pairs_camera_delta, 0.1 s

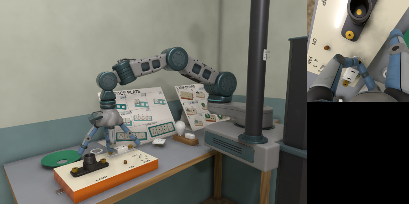R -168 179 826, 2 99 15, -39 -13 91, 1, tips 0 -9 154, 109 0 150, 0 11 155, -113 0 148. Base. Camera 374, -2 -99 -15

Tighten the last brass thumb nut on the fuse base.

position x=+1 y=+6 z=+1 rotation rx=+0.1 ry=+6.4 rz=+1.0 grip=-1 thumb thumb_x=+0 thumb_y=+15 thumb_z=-9 index index_x=-6 index_y=+0 index_z=+3 middle middle_x=+0 middle_y=-25 middle_z=-17 ring ring_x=+2 ring_y=+0 ring_z=+1 | base forward=+0 left=+0 turn_left=+0.0
